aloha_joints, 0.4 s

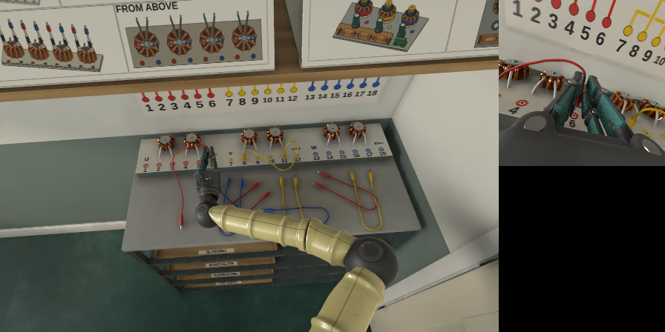R joints 88 30 71 109 -16 66 109, 869 52 100, 96 27 -1, 27 -96 2, 10. Torso joints 588. Base. Camera 302 -233 965, 53 13 -84, 20 -98 -3
[1.539, 0.523, 1.235, 1.903, -0.283, 1.160, 1.904, 0.09, 0.588, 0.000, 0.000, 0.000]

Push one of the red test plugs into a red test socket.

[1.540, 0.523, 1.235, 1.903, -0.283, 1.160, 1.904, 0.06, 0.588, 0.000, 0.000, 0.000]
